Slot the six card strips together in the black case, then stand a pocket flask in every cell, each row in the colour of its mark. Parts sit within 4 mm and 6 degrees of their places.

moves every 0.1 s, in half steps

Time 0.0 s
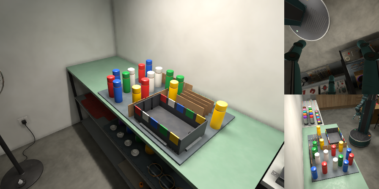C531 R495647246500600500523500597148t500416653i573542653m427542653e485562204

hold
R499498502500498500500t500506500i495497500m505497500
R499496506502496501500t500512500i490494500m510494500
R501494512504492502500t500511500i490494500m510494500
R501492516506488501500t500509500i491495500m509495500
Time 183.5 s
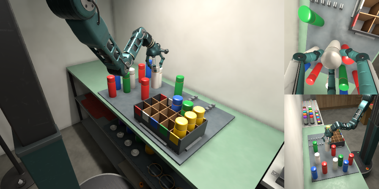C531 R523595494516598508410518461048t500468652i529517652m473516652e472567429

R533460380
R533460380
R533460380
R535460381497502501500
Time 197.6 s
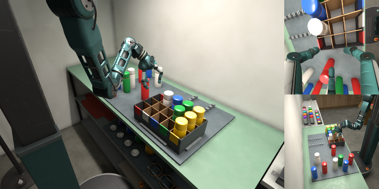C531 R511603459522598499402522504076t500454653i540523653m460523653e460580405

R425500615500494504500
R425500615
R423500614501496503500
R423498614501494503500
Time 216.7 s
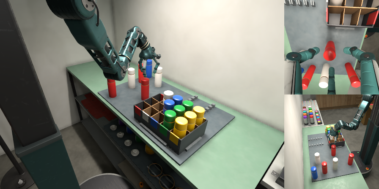C531 R508598486501600500402501479075t500454652i539523652m460523652e468570425

R479530554500492504500
R491542524
R498540508
R501528498
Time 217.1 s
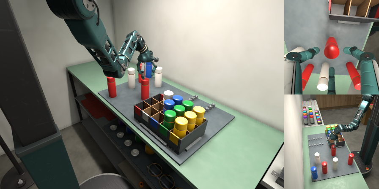C531 R506606491500600499403500477075t500454652i539523652m460523652e467569428

R501510498
hold
hold
hold
R500516500t500505500i496498500m504498500
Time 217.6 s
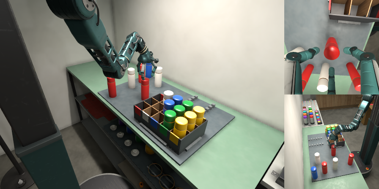C531 R506607491500600500403500477075t500454652i539523652m460523652e467569428

R500534500
R498544499t500505500i496498500m504498500
R500538500t500505500i496498500m504498500
R500524500t500505500i496498500m504498500
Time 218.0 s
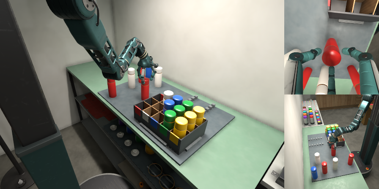C531 R506615491500600500403500477063t500461652i535520652m465520652e467570426

Rt500505500i496498500m504498500
Rt500505500i496498500m504498500
Rt500505500i496498500m504498500
Rt500505500i496498500m504498500
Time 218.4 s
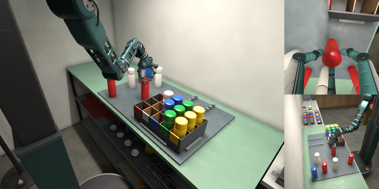C531 R506615491500600500403500477052t500467652i530517652m470518652e467570426

Rt500505500i496498500m504498500
Rt500499500i496498500m504498500
Rt500504499i494496498m506496498
R500498500t500510496i487493495m513493495
R500492500t500516494i482490492m518490492
R500474500t500515495
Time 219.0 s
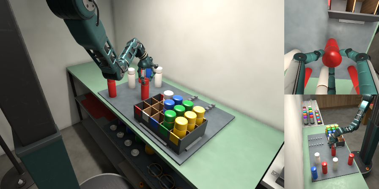C531 R506615491500600500403500477047t500469652i528516652m472516652e467570426

R501452498
R508420488
R518396471
R535396446
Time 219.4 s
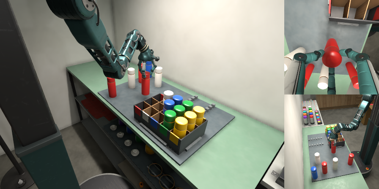C531 R507600488500600500403500477047t500469652i528516652m472516652e468569427

R551412422
R562436403
R566454394
R562474399
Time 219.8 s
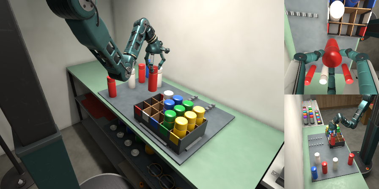C531 R519586470500600500403500477047t500469652i528516652m472516652e475570422

R554486415
R535508446
R517524473
R504522491
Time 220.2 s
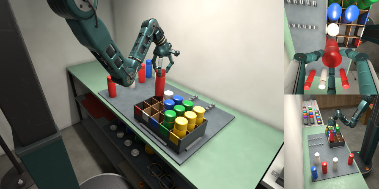C531 R526587457500600500403500477047t500469652i528516652m472516652e478573415

hold
R500500500
hold
hold
hold
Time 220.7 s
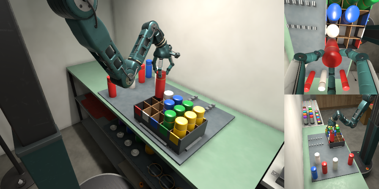C531 R527588457500600500403500477047t500469652i528516652m472516652e478573414

R502518501
R502542501
R501574498
R501594498
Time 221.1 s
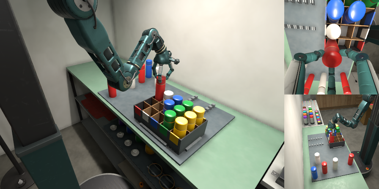C531 R527599457500600499403500477047t500469652i528516652m472516652e475575411

R500594500
R500576500
R500550500
R500530500
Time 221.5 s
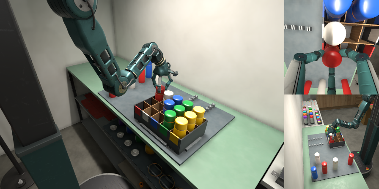C531 R527613457500600500403500477047t500469652i528516652m472516652e471578406

R500514500
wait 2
Rt500510496i487492495m513492495
Rt500504499i496497499m504497499
Rt500499500i501500500m499500500
Rt500499500
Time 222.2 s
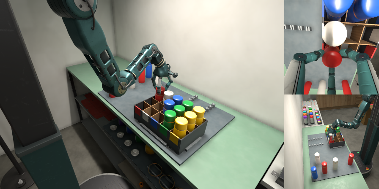C531 R527614457500600500403500477050t500468652i529517652m471517652e470579405

Rt500498500i501501500m499501500
Rt500498500i502501500m498501500
Rt500494500i505503500m495503500
R500494500t500489500i509505500m490505500
R499476502t500489500i508505500
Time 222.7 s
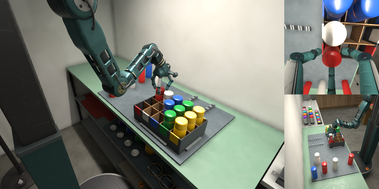C531 R527613457500600500403500477066t500459652i536521652m464521652e470579405

R497456507501498498500
R482446529502494496500
R465448554502490496500
R446466585503484493500
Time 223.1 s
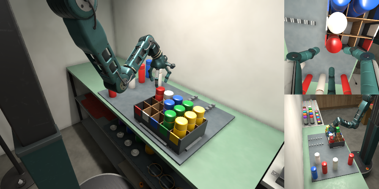C531 R523603465503600501404503472075t500454652i539523652m460523652e471577410

R433486608504478491500
R426498617504476491500
R426500617507476490500
R428500618507478490500
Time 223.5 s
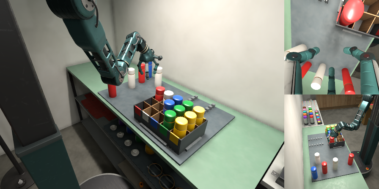C531 R508602489509599506410511457075t500454652i539523652m460523652e466574420

R426500617507478490500
R428500618507476490500
R426500617507476490500
R426500617507476490500
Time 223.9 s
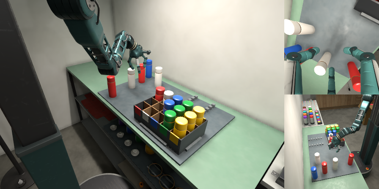C531 R493602513515598511420519443075t500454652i539523652m460523652e460567432

R429498615509478491500
R439500599508480493500
R450500580505484494500
R470512548504490495500
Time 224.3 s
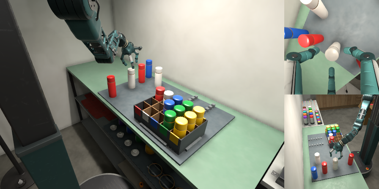C531 R481602532519597517429525434075t500454652i539523652m460523652e455557444

R489520523
R497518505502498501500
hold
hold
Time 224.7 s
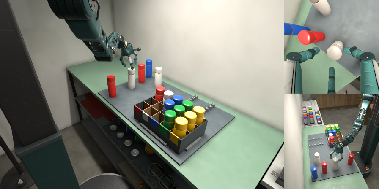C531 R480605534519597518430526434075t500454652i539523652m460523652e454555446

hold
hold
R501524498t500503500i498499500m502499500
R501548498t500505500i496498500m504498500
R499564497
